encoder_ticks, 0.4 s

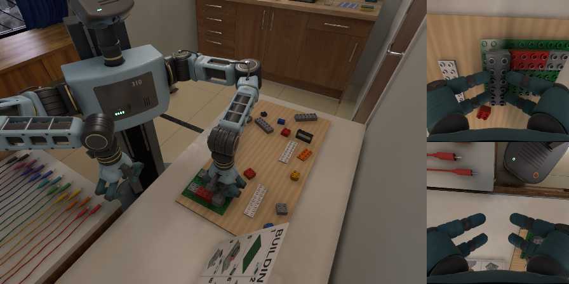R joints 125 44 -114 121 -68 79 130, 384 -133 877, 0 0 -100, -50 86 0, 32, tips 19 -24 109, 19 24 109, -19 24 109, -19 -24 109. L joints 97 34 -100 90 -85 84 -98, 510 133 807, 1 0 -100, -89 -45 -1, 20, tips 19 18 109, 19 -18 109, -19 -18 109, -19 18 109. Torso joints 541. Base. Camera 870 -124 1451, -61 38 -69, 54 84 -2
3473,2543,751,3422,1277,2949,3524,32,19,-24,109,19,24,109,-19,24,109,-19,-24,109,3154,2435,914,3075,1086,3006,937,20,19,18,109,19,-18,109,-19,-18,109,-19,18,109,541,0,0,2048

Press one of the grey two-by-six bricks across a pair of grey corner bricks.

3471,2540,751,3417,1278,2949,3520,32,19,-24,109,19,24,109,-19,24,109,-19,-24,109,3135,2431,905,3066,1075,2988,933,5,19,12,105,19,-7,102,-19,-7,102,-19,7,102,540,0,0,2048
